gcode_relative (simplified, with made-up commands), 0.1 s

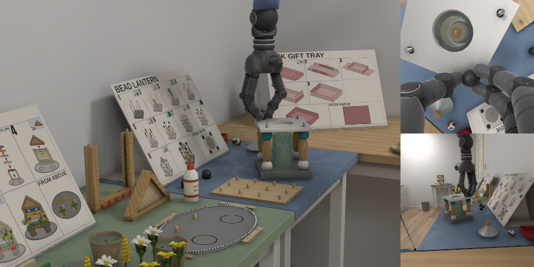R 567 -665 166, 0 0 -100, 92 39 0, 13, tips 0 -18 176, 15 18 177, -15 17 178. Base. Camera 729 1198 538, 1 -97 -23, -100 -1 -2

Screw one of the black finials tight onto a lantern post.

G91 G1 X0.7 Y0.6 Z-0.3 A-0.1 B-0.1 C-10.1 S0.0
